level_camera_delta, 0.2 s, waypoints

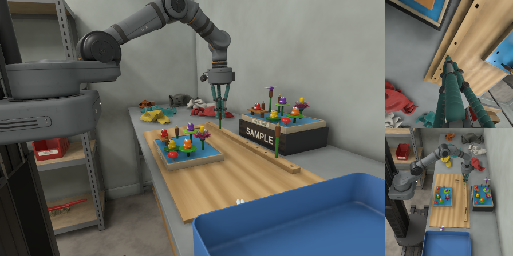R 111 197 910, 0 100 -1, 0 -1 -100, 12. Base. Camera 279, -1 26 96, 100 5 0

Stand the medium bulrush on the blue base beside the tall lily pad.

R498483498500500500496 B500500500
